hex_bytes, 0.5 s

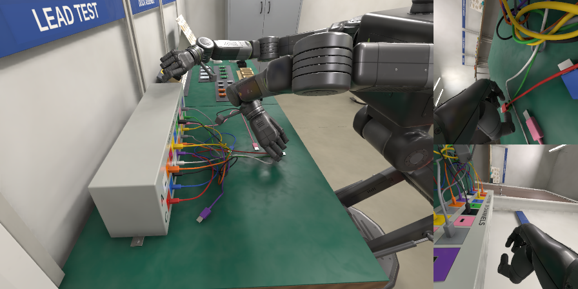R -185 238 716, -83 42 -37, 21 -38 -90, 6, tips 17 32 106, 18 62 108, 6 43 74, -10 40 66, -21 39 59. L 179 424 560, 57 82 6, -11 1 99, 15, tips 17 -26 106, 17 -68 107, 7 -44 73, -10 -40 63, -22 -40 57. Base. Camera 431, -1 56 83, 100 2 0

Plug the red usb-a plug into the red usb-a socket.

800800800800800800EFB8008008008008008008008008008008008008008008007C08007AB800800800D8480080080080080080080080080080180482580B80280D800800800
